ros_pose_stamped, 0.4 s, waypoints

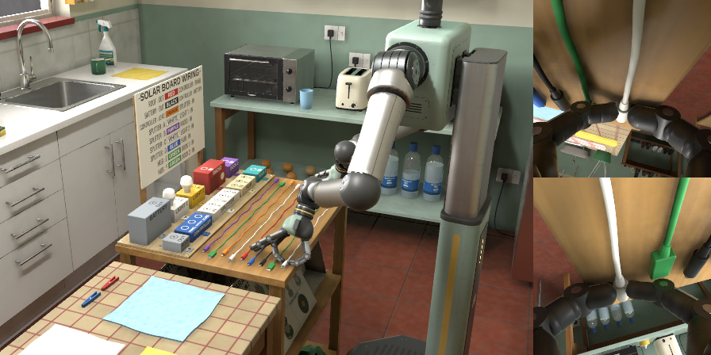R 367 -197 4, 23 -47 -85, 97 10 21, 7, tips 0 -14 128, 23 103 129, 0 11 131, -23 103 129. L 310 382 5, 10 57 -81, -98 -10 -19, 6, tips 0 14 128, 23 -103 129, 0 -11 132, -23 -103 129. Base. Camera -406 1880 947, 43 -82 -37, -89 -46 1
right_pose: {position: {x: 0.3671, y: -0.1966, z: 0.0044}, orientation: {x: 0.664, y: 0.696, z: -0.095, w: 0.256}}
right_gripper: {position: 0.0067}
right_thumb: {thumb_x: 0.0000, thumb_y: -0.0137, thumb_z: 0.1276}
right_index: {index_x: 0.0230, index_y: 0.1027, index_z: 0.1290}
right_middle: {middle_x: 0.0000, middle_y: 0.0106, middle_z: 0.1313}
right_ring: {ring_x: -0.0230, ring_y: 0.1027, ring_z: 0.1290}
left_pose: {position: {x: 0.3097, y: 0.3818, z: 0.0050}, orientation: {x: -0.726, y: 0.617, z: 0.153, w: 0.264}}
left_gripper: {position: 0.0064}
left_thumb: {thumb_x: 0.0000, thumb_y: 0.0136, thumb_z: 0.1280}
left_index: {index_x: 0.0230, index_y: -0.1030, index_z: 0.1288}
left_middle: {middle_x: 0.0000, middle_y: -0.0105, middle_z: 0.1316}
left_ring: {ring_x: -0.0230, ring_y: -0.1030, ring_z: 0.1288}
base: {forward: 0.0000, left: 0.0000, turn_left: 0.000}

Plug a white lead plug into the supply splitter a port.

right_pose: {position: {x: 0.3682, y: -0.1976, z: 0.0017}, orientation: {x: 0.664, y: 0.696, z: -0.095, w: 0.257}}
right_gripper: {position: 0.0000}
right_thumb: {thumb_x: 0.0000, thumb_y: -0.0133, thumb_z: 0.1279}
right_index: {index_x: 0.0230, index_y: 0.0940, index_z: 0.1361}
right_middle: {middle_x: 0.0000, middle_y: 0.0054, middle_z: 0.1285}
right_ring: {ring_x: -0.0230, ring_y: 0.0940, ring_z: 0.1361}
left_pose: {position: {x: 0.3111, y: 0.3830, z: 0.0024}, orientation: {x: -0.726, y: 0.617, z: 0.152, w: 0.265}}
left_gripper: {position: 0.0000}
left_thumb: {thumb_x: 0.0000, thumb_y: 0.0121, thumb_z: 0.1274}
left_index: {index_x: 0.0230, index_y: -0.0934, index_z: 0.1368}
left_middle: {middle_x: 0.0000, middle_y: -0.0052, middle_z: 0.1279}
left_ring: {ring_x: -0.0230, ring_y: -0.0934, ring_z: 0.1368}
